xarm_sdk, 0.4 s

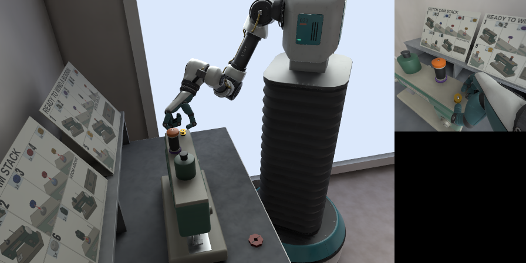R 507 -318 255, 35 36 -86, 71 -70 0, 19, tips 17 23 106, 17 70 108, 6 43 73, -10 40 64, -22 39 58. Base. Camera 1271 159 813, -74 -41 -53, -44 90 -8
arm.set_servo_cartesian([507.1, -317.6, 254.9, 179.8, -30.2, 45.7])
arm.set_gripper_position(167)
arm.move_thumb(17.3, 23.1, 106.3)
arm.move_index(16.8, 70.4, 107.6)
arm.move_middle(6.4, 43.5, 73.3)
arm.move_ring(-9.7, 39.6, 64.0)
arm.move_little(-21.8, 38.9, 57.8)
base.move(0.0, 0.0, 0.0)

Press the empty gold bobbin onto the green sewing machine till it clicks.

arm.set_servo_cartesian([485.0, -317.3, 338.0, 180.4, -33.5, 39.6])
arm.set_gripper_position(347)
arm.move_thumb(15.3, 9.3, 118.2)
arm.move_index(14.8, 89.4, 123.6)
arm.move_middle(6.4, 43.5, 73.8)
arm.move_ring(-9.7, 40.6, 65.9)
arm.move_little(-20.9, 39.4, 59.9)
base.move(0.1, 0.1, 0.0)
